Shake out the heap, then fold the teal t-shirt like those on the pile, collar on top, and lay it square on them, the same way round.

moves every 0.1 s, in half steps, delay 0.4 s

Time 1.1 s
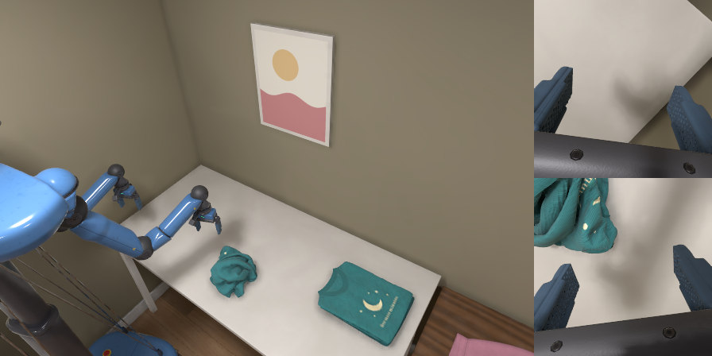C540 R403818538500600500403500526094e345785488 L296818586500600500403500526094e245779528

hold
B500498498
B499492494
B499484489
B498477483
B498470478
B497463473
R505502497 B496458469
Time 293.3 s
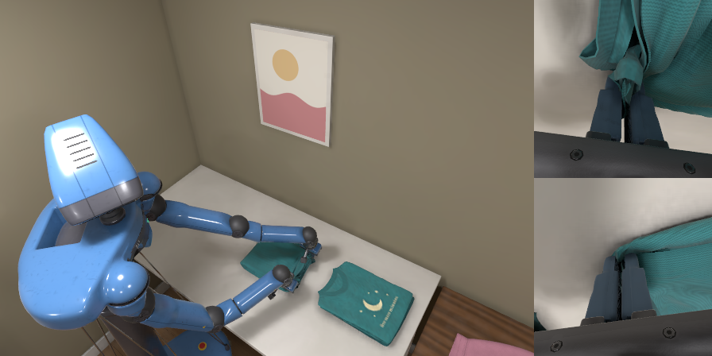C540 R493871490513593533418491557007e418823428 L524870537510595531419490557011e443788514

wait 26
R502496502500502500500 L500508502500500498500
R499488504500502498500 L500498502499502496500
R497476506 L497486504497502493500
R495464505501502496500 L495472505497502491500
R493456507499502494500 L495460505498504489500
R491454507499502494500 L495454505498504488500
R493450507501504492500 L495452505498504489500
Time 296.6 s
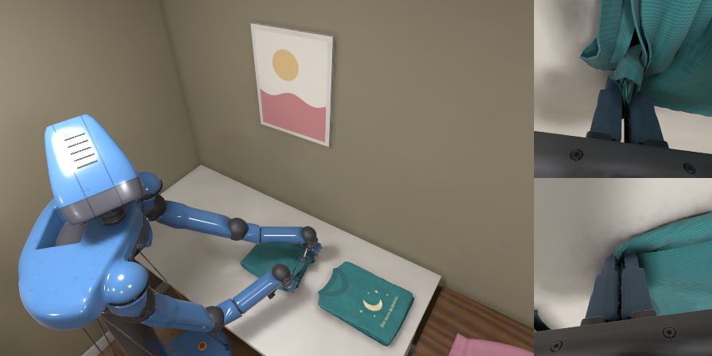C540 R493870490514593533419491557007e418824428 L524869537511595531419491557011e440794514

R493452507501504492500 L495454505498504489500
R493456507499502494500 L497458506498504489500
R495460507499502496500 L497462506497504491500
R495470505501502496500 L497470504497502493500
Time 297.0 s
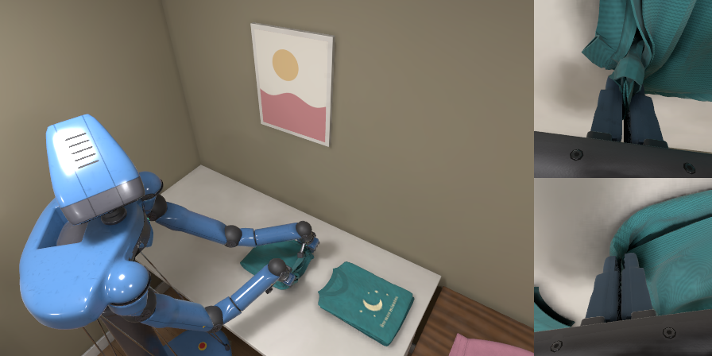C540 R492860491518593533419495558007e416824429 L523861538520594528420499560010e432805514

R495480503 L500480502499502494500
hold
L500498500
R500500500
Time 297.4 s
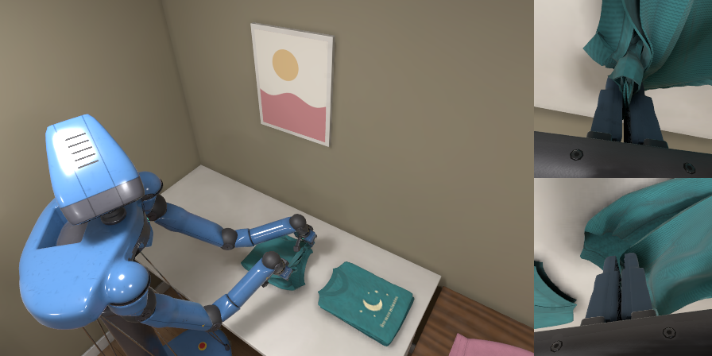C540 R490850493523592532420499560007e415824430 L522852539527593525422506562010e427810516

hold
hold
L500498500498500500500
hold
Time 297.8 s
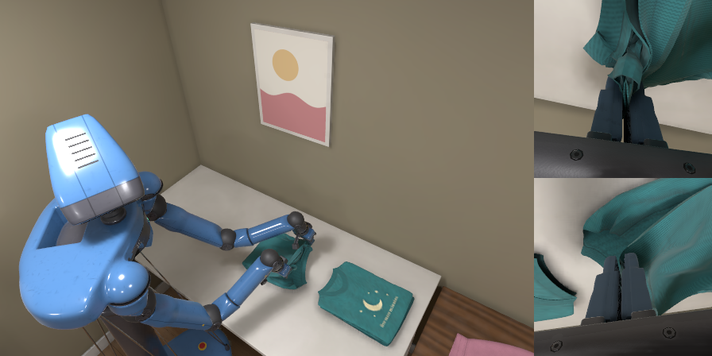C540 R490848493524591533421499561007e415824431 L522849539530592525423508563010e426811516

hold
hold
L498500500
hold
hold
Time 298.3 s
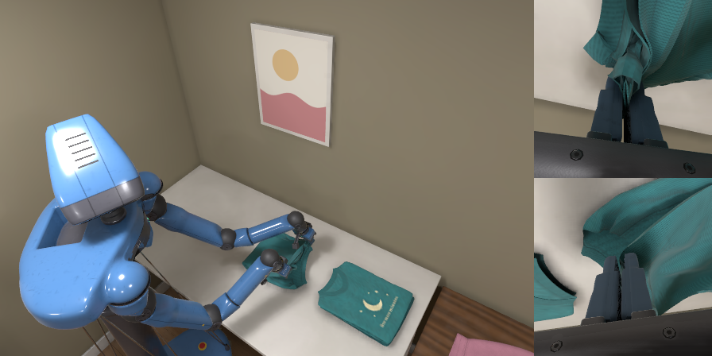C540 R490848493524591533420499561007e415824431 L522849539530592524423509563010e427811516

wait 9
R500504500498500502500 L500506498
R502512498495500503500 L503516496501498504500
R503524496491500505500 L503530494503498507500
R505532493489500506500 L503538492503498509500
R507536493489500508500 L503544492500496510500
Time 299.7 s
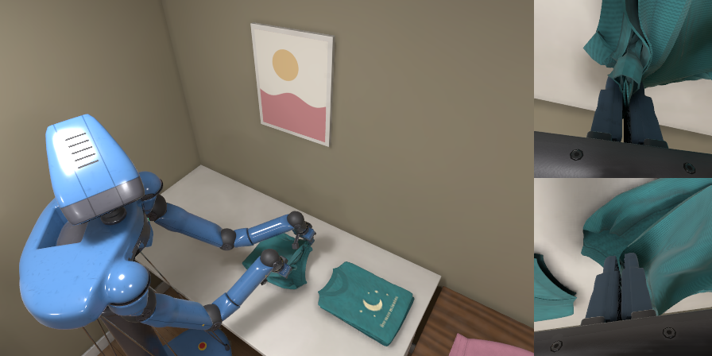C540 R490848493524591533420499561007e415824431 L522849539530592524423508563010e426811516

R507536493489500508500 L505546493500496510500
R505536493489500508500 L503546492502496511500
R505534493489500508500 L501542492503498509500
R503526494491500505500 L501530492501498506500
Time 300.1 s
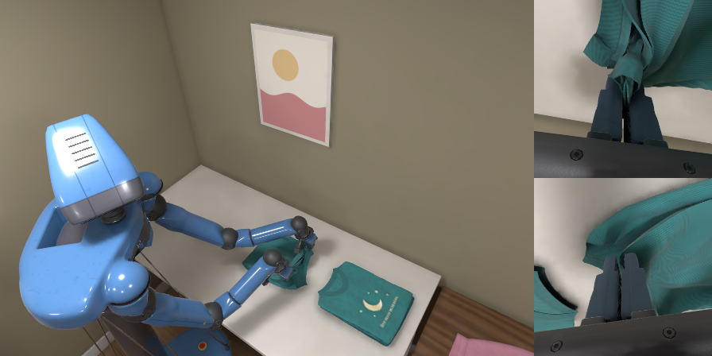C540 R490853493521594527420500561007e417823432 L522855538525593526421504562010e428809515

R501516496493500503500 L501520494501498504500
hold
R500500500
hold
